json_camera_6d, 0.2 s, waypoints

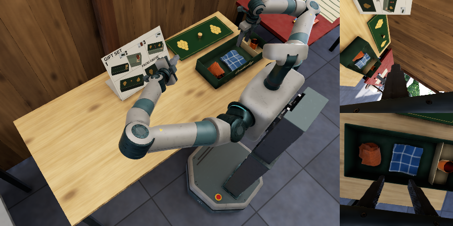R 439 -429 1625, -4 49 87, 79 -52 33, 60. L 32 -276 1343, 34 -59 73, -42 -79 -45, 0. Base. Camera 1435, 4 -49 -87
{"right": {"position": [0.439, -0.429, 1.625], "rotation": [-0.617, -0.699, 0.362, 0.786, -0.523, 0.329], "gripper": 0.060}, "left": {"position": [0.032, -0.276, 1.343], "rotation": [-0.842, 0.157, 0.517, -0.421, -0.790, -0.446], "gripper": 0.000}, "base": [0.000, 0.000, 0.000]}

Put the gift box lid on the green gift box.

{"right": {"position": [0.387, -0.463, 1.688], "rotation": [-0.617, -0.698, 0.363, 0.786, -0.523, 0.331], "gripper": 0.060}, "left": {"position": [0.032, -0.276, 1.343], "rotation": [-0.841, 0.162, 0.517, -0.423, -0.792, -0.440], "gripper": 0.000}, "base": [0.000, 0.000, 0.000]}
